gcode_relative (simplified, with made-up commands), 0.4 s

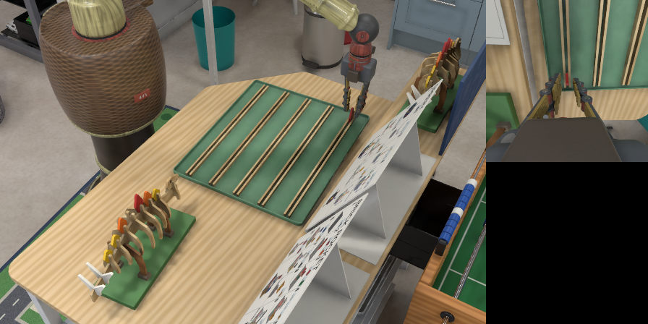R 712 433 63, -1 0 -100, -96 -28 1, 26. Base. Camera 1472 -710 1171, -53 47 -71, 69 72 -3

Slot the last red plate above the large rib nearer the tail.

G91 G1 X-0.5 Y-0.1 Z-8.3
